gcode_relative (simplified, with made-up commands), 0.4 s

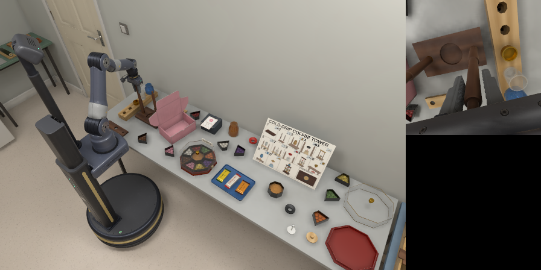R 515 147 241, 0 0 -100, -4 100 0, 29. Base. Camera -489 -1210 1476, 54 42 -73, 58 -81 -4

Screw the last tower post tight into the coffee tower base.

G91 G1 X0.3 Y-0.1 Z-0.7 A-0.1 B0.1 C0.1 S0.2
